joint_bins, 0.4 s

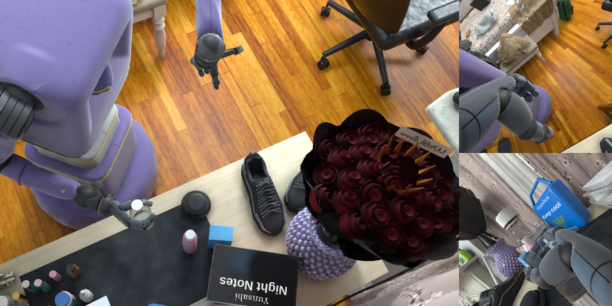R joints -20 8 7 118 -51 0 149, 446 -295 857, 82 58 0, 58 -82 5, 25, tips 17 23 104, 26 64 106, 7 64 106. L joints 120 15 -102 86 -63 100 27, 493 82 1049, 30 -23 -93, 69 -62 38, 58, tips 17 -3 105, 26 -77 107, 7 -77 107. Torso joints 295. Camera 701 -665 2337, -6 39 -92, 95 32 8

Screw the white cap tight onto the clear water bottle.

129 127 128 125 128 130 127 31 128 128 128 128 128 128 128 128 128 128 128 128 128 128 128 128 181 128 128 128 128 128 128 128 128 128 128
